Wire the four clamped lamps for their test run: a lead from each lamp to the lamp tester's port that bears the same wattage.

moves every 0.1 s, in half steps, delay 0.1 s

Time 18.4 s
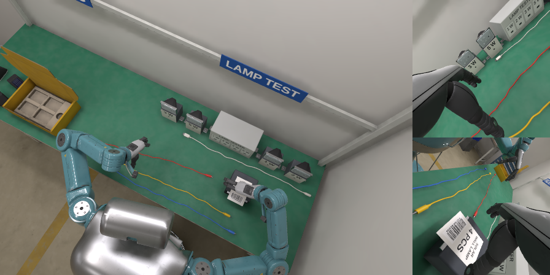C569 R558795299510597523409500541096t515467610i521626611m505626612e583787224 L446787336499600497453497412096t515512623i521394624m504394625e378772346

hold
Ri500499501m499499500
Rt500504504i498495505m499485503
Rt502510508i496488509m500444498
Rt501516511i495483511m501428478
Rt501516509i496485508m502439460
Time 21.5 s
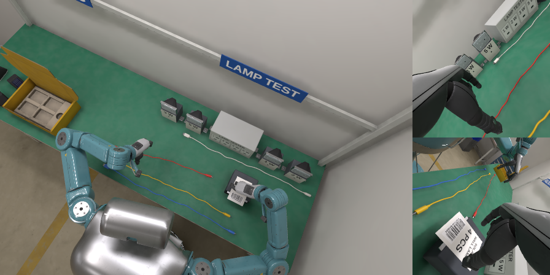C569 R558793300510597523409500541046t515505623i515587621m506544575e583786225 L453791341495600502443499418052t515502624i515412623m507456574e380769346

R500488498t501509486i501490489 L567534548516532509500t500489489i501510487e531508510
R500488500t501510491i501491495 L569536549516534509500t500488483i501510492e537520511
R500488500t500504496i500498498 L571536549516536509500t500490486i500502498e538520508
R500488500i500497499 L571534547516534509500t501489492i501504500e540526508
R500488500t500501499 L569534547516534509500t500495500i501506498m500500499e542528506
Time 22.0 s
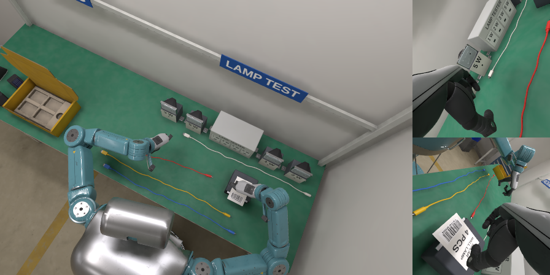C569 R558790300510597523409500541025t517519607i516573608m506544575e583785226 L471800354489598518421503438028t516484608i516426608m507456574e390773349

R500490500t500505499i501494499m500499498 L569536547516534507500t500500499i500502500m499500500e542524504
R500488500t500501500i500499500m500499500 L569536547516534507500t501498499
R504488499500502500500t500503499i500497499 L569536547516534509500t501493496i501506498m500500499
R510490500500504500500t501510498i502491497m500500498 L569536547516534509500t500499499i500499500m500501500
R533490499502514498500t501501501i500502501m500501500 L562532543514530507500t500498499i501502499
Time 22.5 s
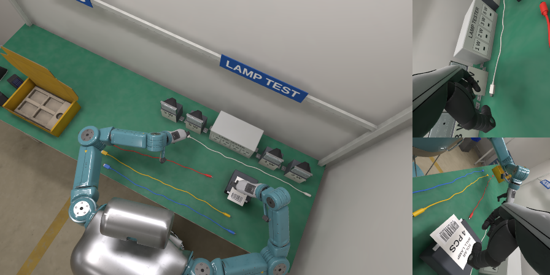C569 R559787299510597522409500542019t516522606i517569607m506543574e583784227 L489809367488593535406502465018t517477606i517432606m506456574e402777350

R557492499503526495500t500498501 L550524533511526506500t500501501i499496501m500500501
R573494497503534495500 L528514519507516503500
R577498497503538495500m500500501 L512506508
R579500498503538495500
R581500498503538493500
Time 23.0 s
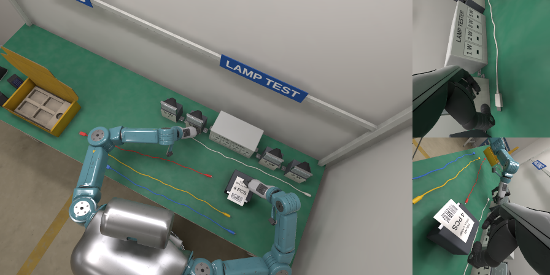C569 R575786299519596521423502564020t517522606i517572608m506544574e584781220 L497813373491590543402500480020t517477606i517429607m506456574e407779349

R581500498503538493500
R579500498503538493500
R581500498503538493500
R582500500503538493500
R582500500503536493500
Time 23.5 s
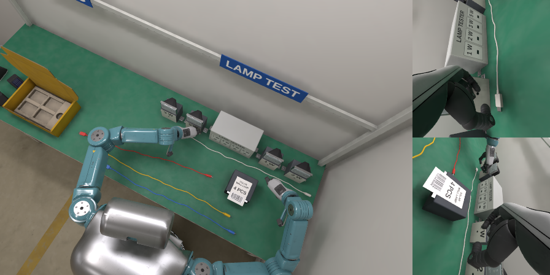C569 R597786298530594514450503586020t517522606i517572608m506544574e584779216 L497813373491590543402500479020t517477606i517429607m506456574e406779349

R581500498503538493500
R579500498503538495500
R580500500503538493500
R582500500503538493500
R582500500503538493500e501490514
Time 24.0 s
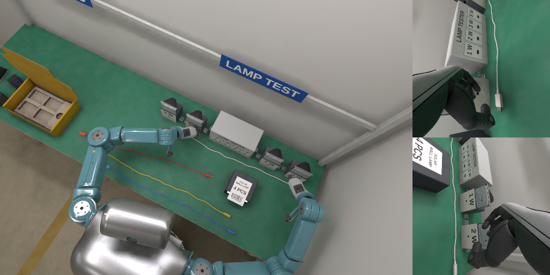C569 R619786297538593504482503598020t517522606i517572608m506544574e584778219 L497813373491590543402500479020t517477606i517429607m506456574e406779349

R582502500503536493500
R580506500503536493500
R576528501503536493500
R567556501503532493500
R545584501501520496500
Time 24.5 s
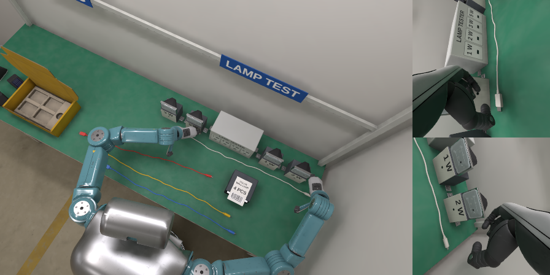C569 R640790297541591493515501599020t517522606i517572608m506544574e584778224 L497813373491590543402500479020t517477606i517429607m506456574e406779349

R523600501502510498500
R508592500
R500570500
R498544500
R500526500
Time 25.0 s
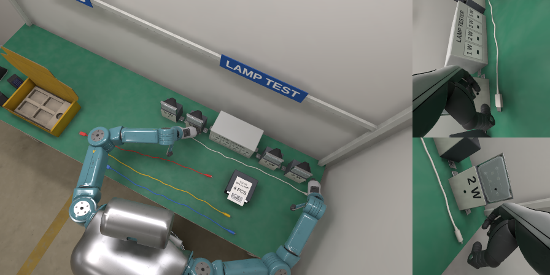C569 R645811297542590491522500597020t517522606i517572608m506544574e583786220 L497813373491590543402500479020t517477606i517429607m506456574e406779349

R500512500
hold
hold
hold
R500514498 L500516500
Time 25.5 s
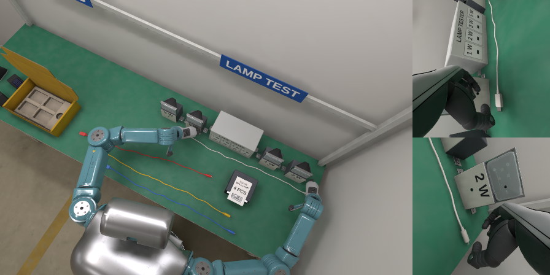C569 R645813297542590491522499598020t517522606i517572608m506544574e583786220 L497813373491590543402500479020t517477606i517429607m506456574e406779349

R498532498500502500500 L500532500
R498546500 L498546500
R498548502 L500548500
R500538500 L500540500e498514498
R500524500 L500524498
